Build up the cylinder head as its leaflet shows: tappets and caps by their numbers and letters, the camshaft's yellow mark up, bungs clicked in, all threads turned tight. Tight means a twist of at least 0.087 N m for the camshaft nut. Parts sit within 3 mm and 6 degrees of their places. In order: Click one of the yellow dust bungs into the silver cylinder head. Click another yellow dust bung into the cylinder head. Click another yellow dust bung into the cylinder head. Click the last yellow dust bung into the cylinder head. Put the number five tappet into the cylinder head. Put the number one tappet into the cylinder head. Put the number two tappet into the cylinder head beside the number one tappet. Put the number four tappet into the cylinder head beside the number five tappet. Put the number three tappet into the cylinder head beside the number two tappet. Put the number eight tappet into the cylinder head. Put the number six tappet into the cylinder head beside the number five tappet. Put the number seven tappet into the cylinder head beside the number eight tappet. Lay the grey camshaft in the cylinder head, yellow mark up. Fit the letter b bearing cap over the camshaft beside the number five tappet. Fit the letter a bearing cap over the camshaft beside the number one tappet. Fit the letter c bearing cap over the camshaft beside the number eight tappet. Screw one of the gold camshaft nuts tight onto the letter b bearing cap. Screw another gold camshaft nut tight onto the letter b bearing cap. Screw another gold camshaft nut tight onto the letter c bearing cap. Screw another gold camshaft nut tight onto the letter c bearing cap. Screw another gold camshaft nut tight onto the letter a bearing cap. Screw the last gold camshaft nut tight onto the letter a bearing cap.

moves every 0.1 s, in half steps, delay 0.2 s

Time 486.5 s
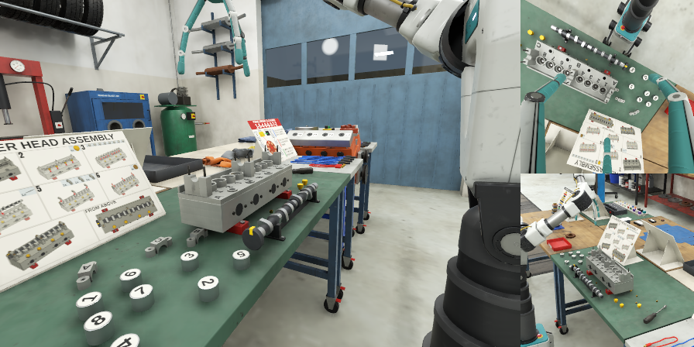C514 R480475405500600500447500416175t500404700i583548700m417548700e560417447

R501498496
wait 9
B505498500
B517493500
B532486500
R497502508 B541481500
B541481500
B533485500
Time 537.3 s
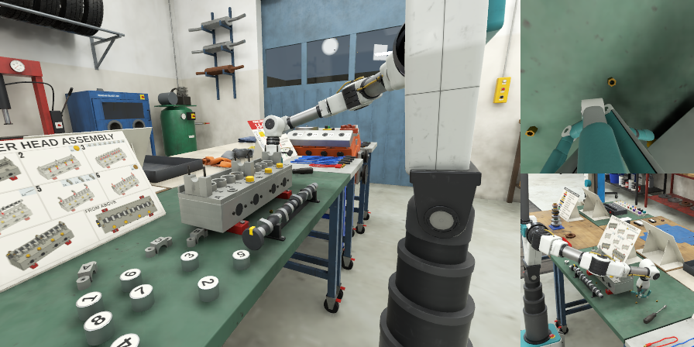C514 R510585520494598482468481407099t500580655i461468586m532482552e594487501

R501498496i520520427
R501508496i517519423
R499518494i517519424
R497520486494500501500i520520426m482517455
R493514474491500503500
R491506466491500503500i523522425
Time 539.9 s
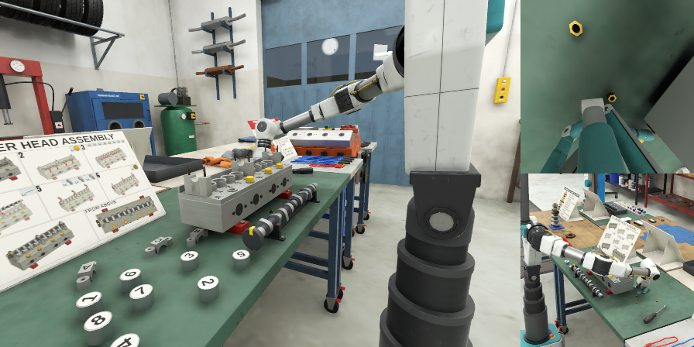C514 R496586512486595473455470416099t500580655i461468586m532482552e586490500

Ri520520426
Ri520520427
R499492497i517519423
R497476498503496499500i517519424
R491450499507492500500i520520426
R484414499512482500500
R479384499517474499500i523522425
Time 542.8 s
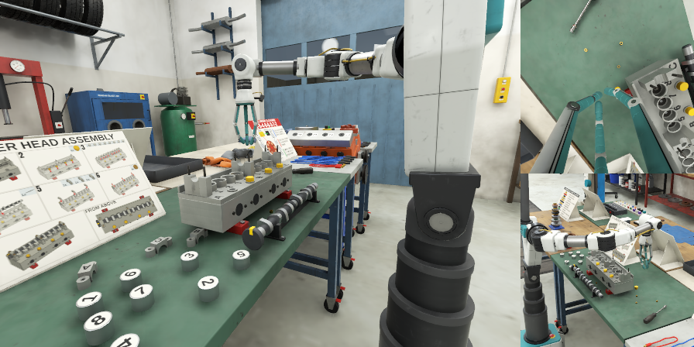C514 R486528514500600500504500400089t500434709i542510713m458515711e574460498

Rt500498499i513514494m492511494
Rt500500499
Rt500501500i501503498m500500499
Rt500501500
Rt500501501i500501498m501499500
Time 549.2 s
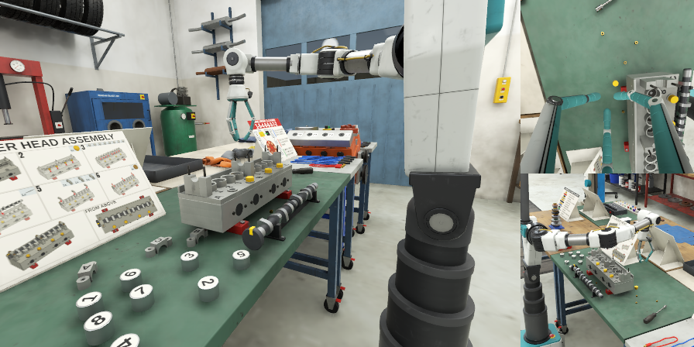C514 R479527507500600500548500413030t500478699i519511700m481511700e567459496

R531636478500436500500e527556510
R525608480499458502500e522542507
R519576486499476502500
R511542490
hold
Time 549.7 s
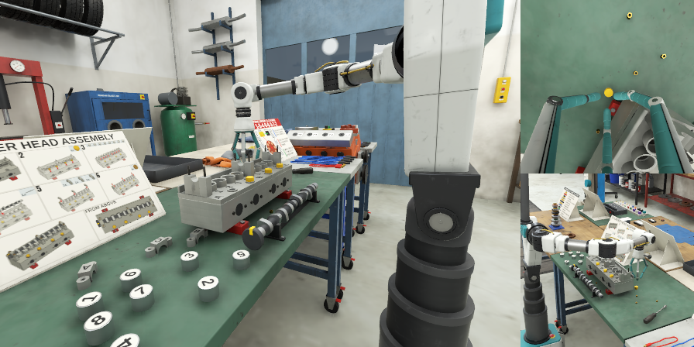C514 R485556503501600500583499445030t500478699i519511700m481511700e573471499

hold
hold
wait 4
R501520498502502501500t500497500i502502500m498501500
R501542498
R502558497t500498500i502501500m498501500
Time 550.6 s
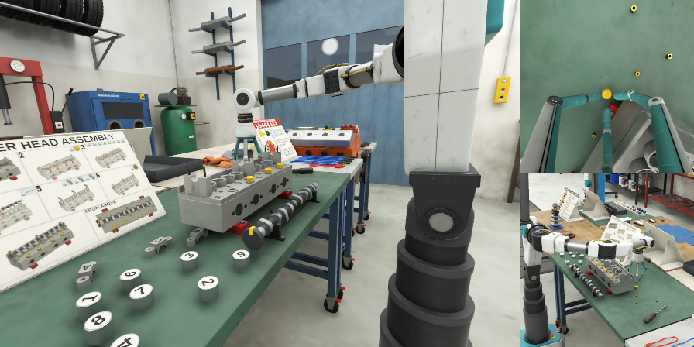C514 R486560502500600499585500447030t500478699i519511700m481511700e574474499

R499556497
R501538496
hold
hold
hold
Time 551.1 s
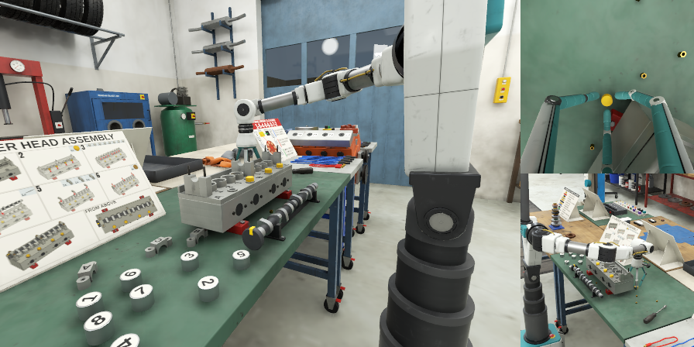C514 R486570502500600500584500446036t500476699i521512700m479512700e573478499

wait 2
R501498498t500506500i495497500m505497500
R501500498t500511500
Rt500505500i495497500m505497500
Rt500505500i495497500m505497500
Rt500506498i492495497m509495497
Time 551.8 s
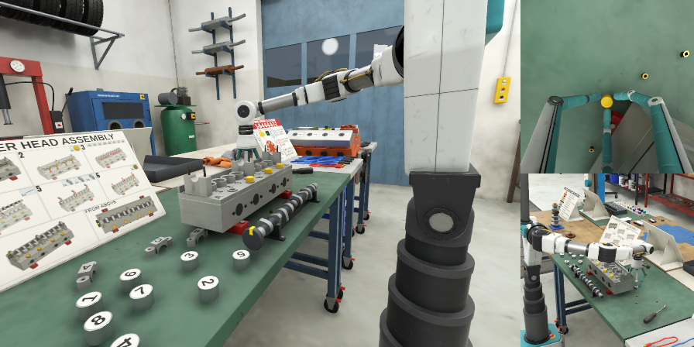C514 R486571502500600500584500446026t500482700i517510700m483510700e573478499

Rt500516494i480489491m521488491
Rt500524489i469482484m531482484
R501492496t500521491i471484486m528484486
R501472496t500522491i469482485m531482485
R501446496t500523491i467481483m533481483
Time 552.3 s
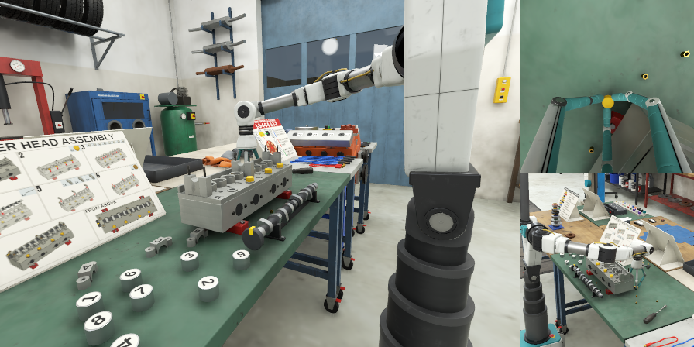C514 R486571502500600500584500446017t500487698i514508699m486508699e573479499

R500406493i466481483m534481483
R501374484
R499352468500498500500
R500350450
R496358426e492440495
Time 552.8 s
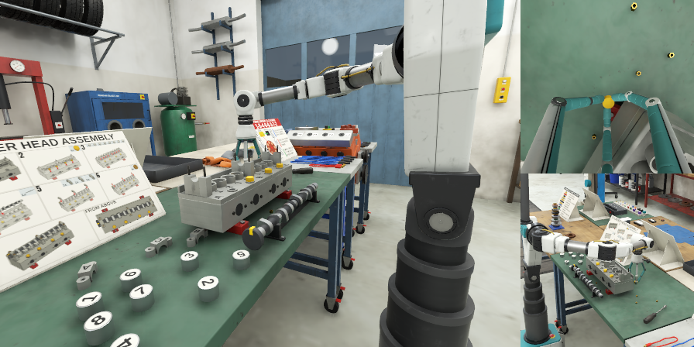C514 R486558501499600500584501446016t500488697i514508699m486508699e575473499

R494372403501498498500e482444491
R493394379e473448487
R495416361
R494440348498498499500
R493458343498496499500
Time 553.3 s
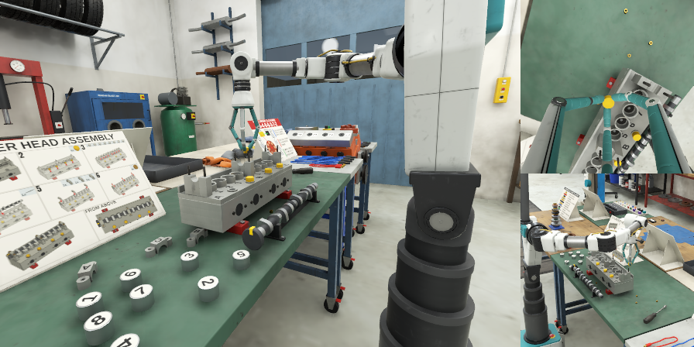C514 R485530486499600501585501447016t500488697i514508699m486508699e573461498

R494476338
R492488337i465482483m535482483
R493498335498498499500
R493506335e420492457
R495518336500498500500e419492452
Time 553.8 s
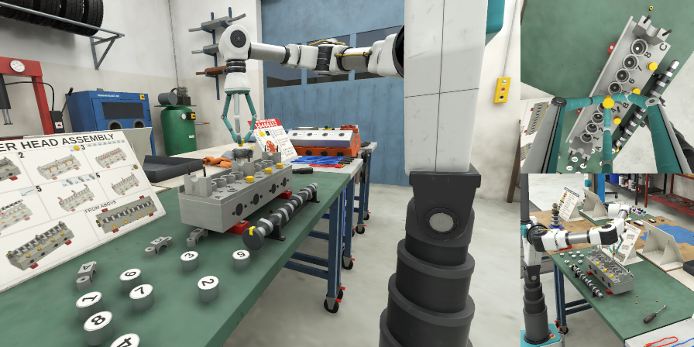C514 R483521453500600501586501449016t500488697i514508699m486508699e561455493

R493532343500498500500
R495556358
R496576382497498501500t500522492i465482483m535482482
R497580424
R500568460
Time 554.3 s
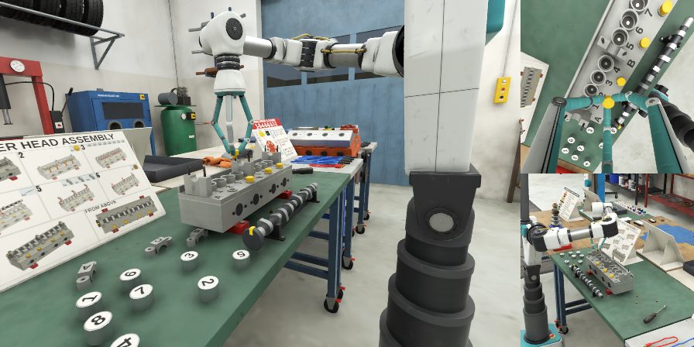C514 R481526419500600501587501450016t500488697i514508699m486508699e542454482

R503542485
hold
hold
hold
hold
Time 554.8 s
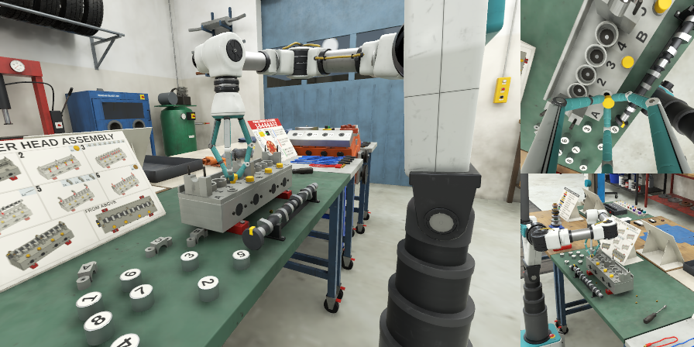C514 R481539409500600500587500451016t500488698i514508699m486508699e536461478

hold
Rt500521492i464483482m536483482
R501498498
hold
hold
R499500497
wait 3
R498504499
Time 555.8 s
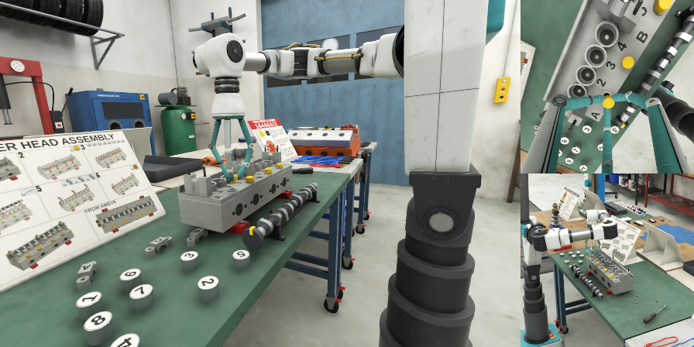C514 R481539409500600500587500451016t500488697i514508699m486508699e536461478

R494512498
R494520498
R495520497
R499520497
R499520497
R501520498
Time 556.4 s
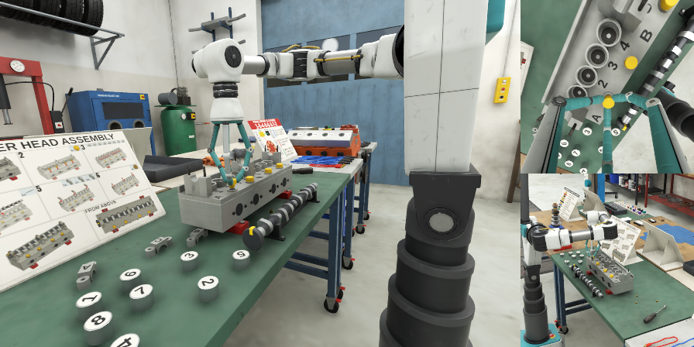C514 R480542409500600500587500451016t500488697i513509699m487508699e536463478

R498522499
R498524499
R498524499
R499516497
R499504497t500523491i467480484m532480484
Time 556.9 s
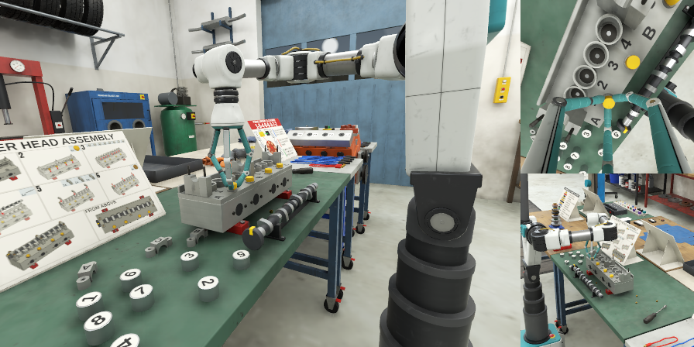C514 R480545409499600500587500451016t500488697i514509699m487509699e536464478

R499498497
R499494497
R499494497
hold
hold
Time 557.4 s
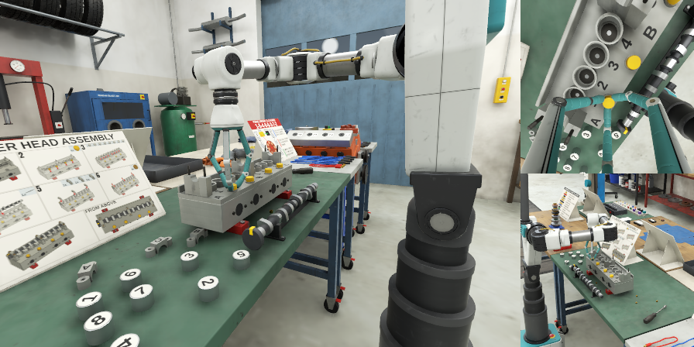C514 R480546409500600500587500451016t500488697i514508699m487508699e535465478

Rt500512496i482491493m517490493
Rt500500499i500500501m500500501
Rt500499500i501500500m499500500
Rt500498500i501500500m499500500
R501498498t500498500i501500499m499500499
Rt500497500i501500499m498501499
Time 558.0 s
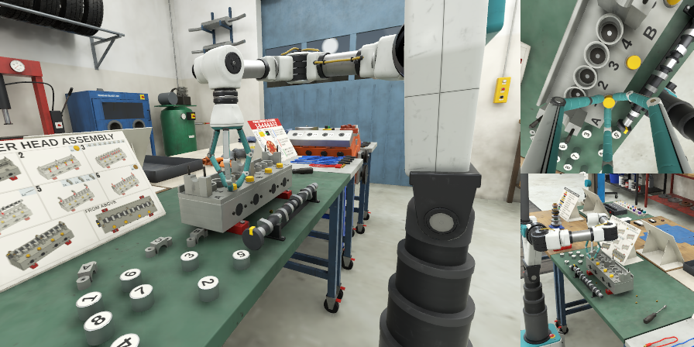C514 R479545409500600500587500451021t500486698i517510700m485510699e535464478

Rt500494501i504502500m496502500
Rt500494501
Rt500495502i502502501m497501501
Rt500497501
R502486497
R502464497t500499500
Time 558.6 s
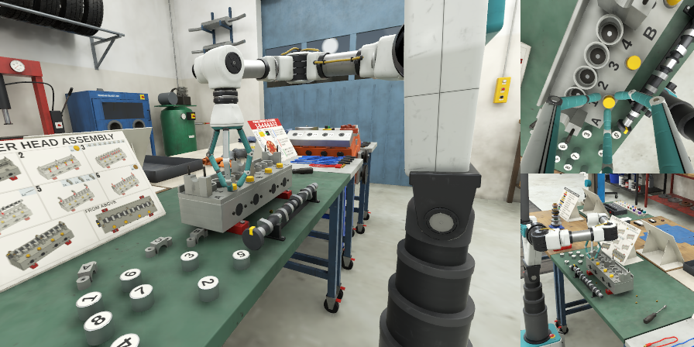C514 R479545409499600500587500451032t500479699i520512699m481511699e536464478

R495434492500512500500
R488412485500536500500
R481406478501560498500e488442478
R478412471501576498500
R480426472501572498500
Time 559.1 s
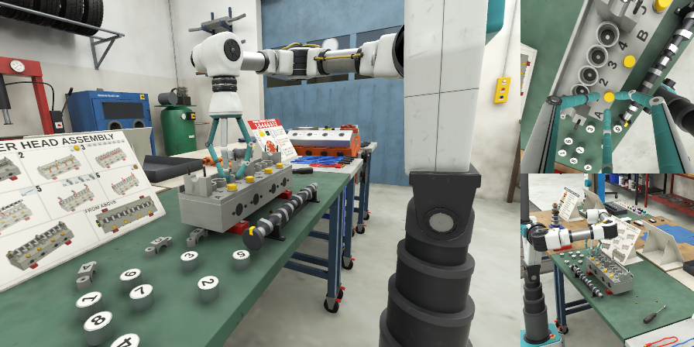C514 R479536409499600500583500445033t500477699i520512700m480511700e535460477

R482440476500558500500
R488456482500538500500
R492474490500520500500
hold
hold
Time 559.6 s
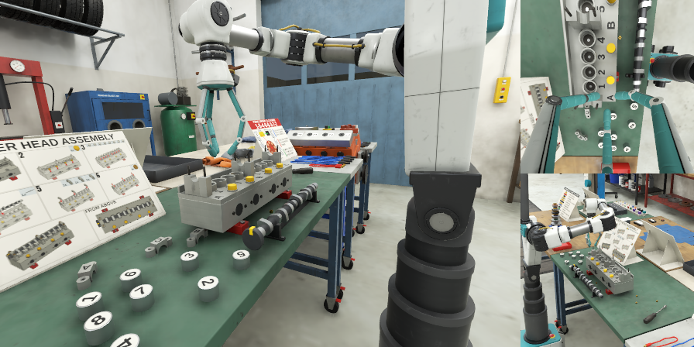C514 R475521404500600500549500413033t500477699i520512700m480511700e532450471

hold
hold
B500508500
B499522500
B498538499
B497551499
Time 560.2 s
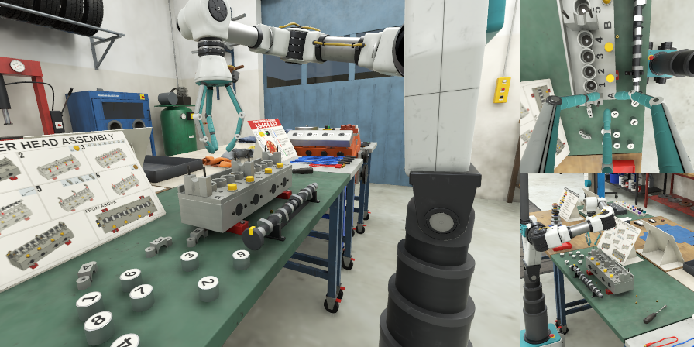C514 R474520404500600500547500412033t500477699i520512700m480511700e531449470

B497559499
B497561500
B498556500
B498547500
B498535499
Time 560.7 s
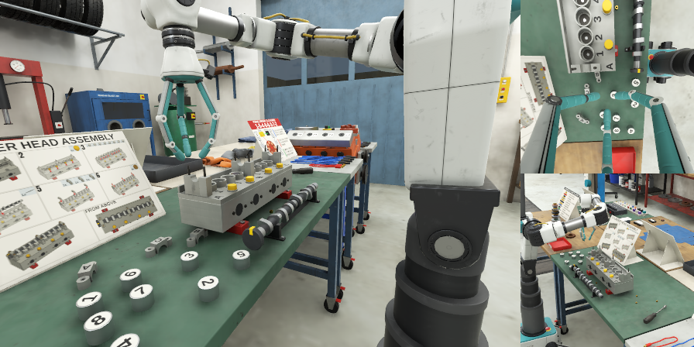C514 R461520380500600500547500411033t500477699i520512700m480511700e517449446

B499520500
hold
hold
hold
hold
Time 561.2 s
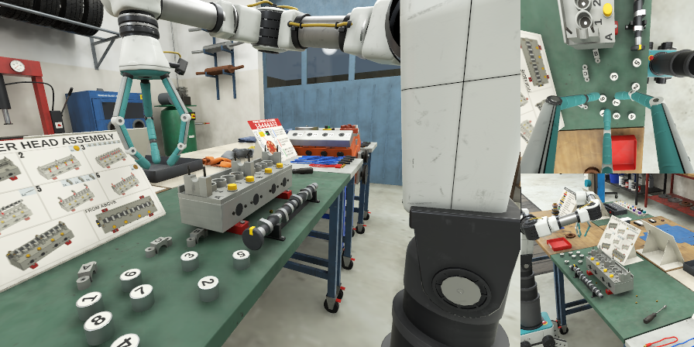C514 R452520365500600501546500411033t500477699i520512700m480511700e512449435

hold
hold
hold
hold
hold
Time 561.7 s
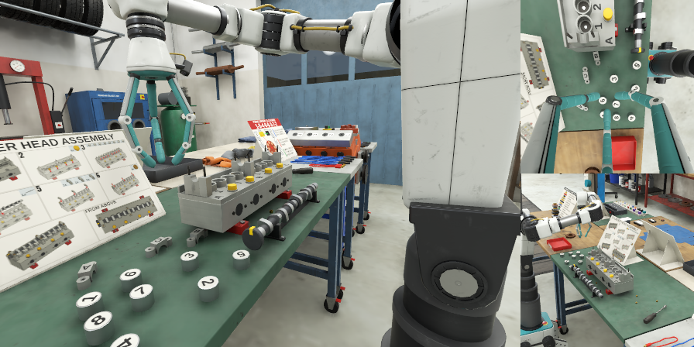C514 R453520367500600500546500411033t500477699i520512700m480511700e511449434

hold
hold
hold
hold
hold
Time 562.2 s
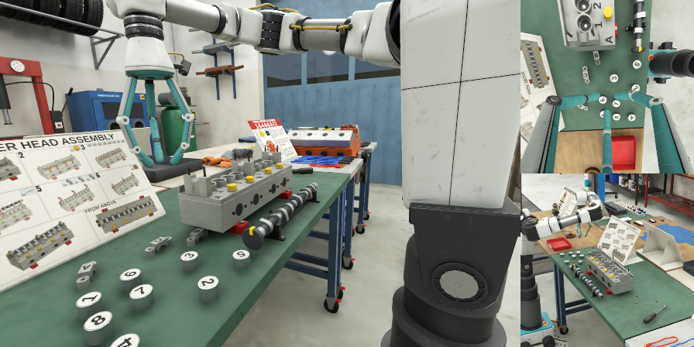C514 R453520367500600500546500411033t500477699i520512700m480511700e511449434

hold
R501498496
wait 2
R518516495t500494500i505502500m495503500
R541536496t500490500i508504500m491505500
R573568495
R596588496
R612606497
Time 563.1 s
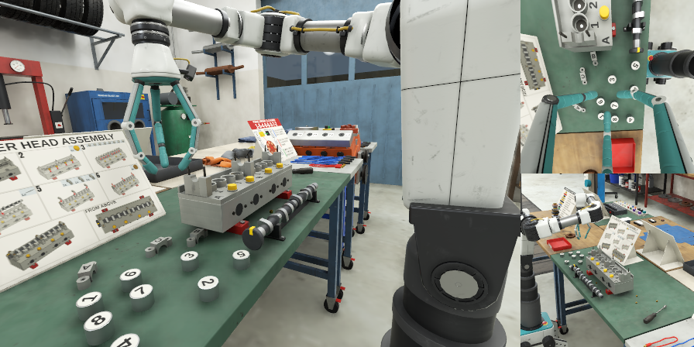C514 R457524367500600500546500411048t500469699i526515700m474515700e512450435

R618612496
R616614495
R604610494
R575596494
R544576495e508538510
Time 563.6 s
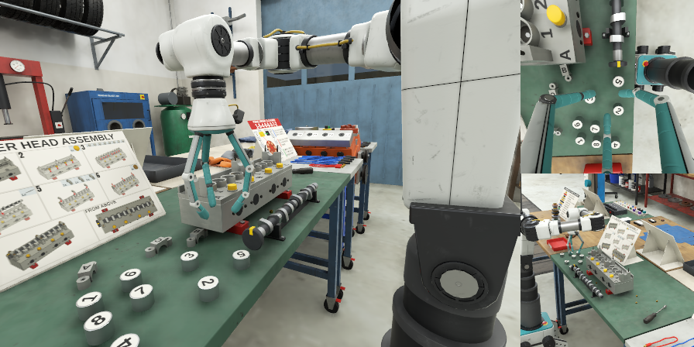C514 R480547366500600500546500411053t500467699i528516700m471516700e519460444

R519544496
hold
R501504498
hold
hold
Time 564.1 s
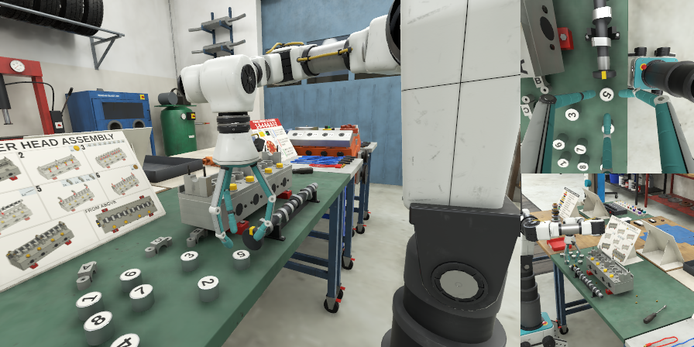C514 R488559366500600500546500411053t500467699i528516700m471516700e520468446

hold
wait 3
R501520498
R501542498
R502558497
R499556497
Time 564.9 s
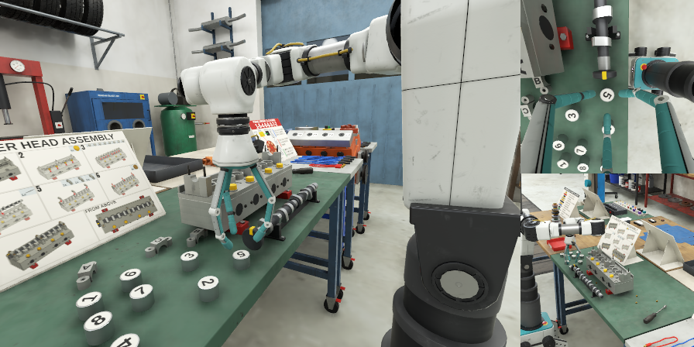C514 R488561366500600500546500411053t500467699i528516700m471516700e520468446

R501538498
R501518498
hold
hold
hold
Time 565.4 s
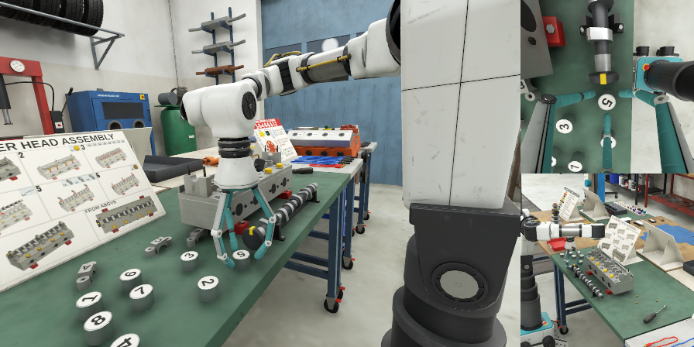C514 R488570366500600500546500411053t500467699i528516700m471516700e519474445

Rt500505500i494497500m505497500
R499500497t500511500i490494500m510494500
Rt500512500i490494500m511494500
Rt500503499i495497498m505497498
Rt500508497i489494496m511494496
Rt500514495i481489493m518490493
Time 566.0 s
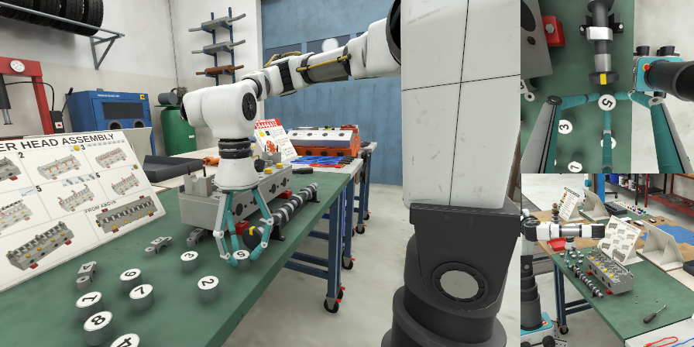C514 R488571366500600500546500411032t500477700i519511700m480511700e519474445

Rt500517495i479488493m520489493
R501494498
R501476498t500515496m520488493
R501448498500498500500
R500410500500482500500
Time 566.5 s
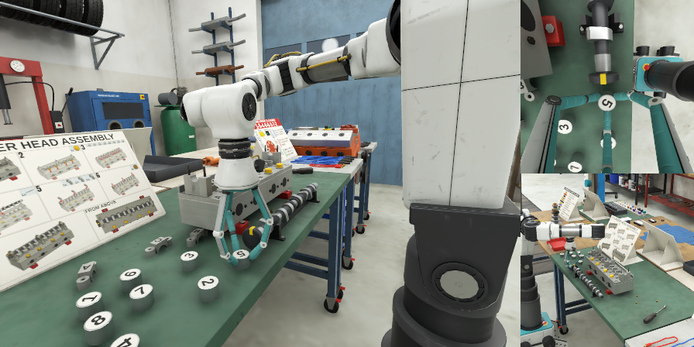C514 R488570366500600500546500411029t500479698i518510699m481511699e519475445

R501376506500464500500e525426514
R501356517502440501500e537412520
R502350530500424500500
R501360542500412500500
R500372555500408500500
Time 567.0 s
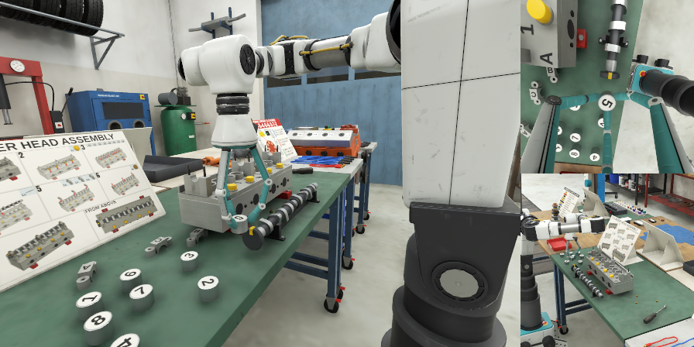C514 R488548368499600500566501425029t500479698i518510699m481511699e523463447

R501388568501406498500
R502402578501406498500
R502418585501406498500
R500430591500406500500
R501444594502404501500e578502530
